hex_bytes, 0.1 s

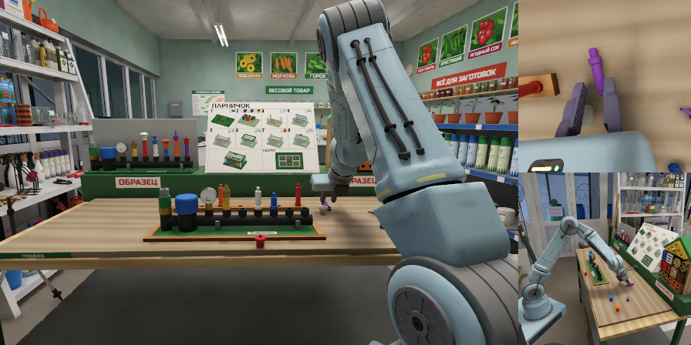R 226 233 823, -6 84 53, 100 1 10, 23. Base. Camera 288, 0 18 98, 100 0 0

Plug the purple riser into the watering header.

7FA7FE858800800800ACE800800800
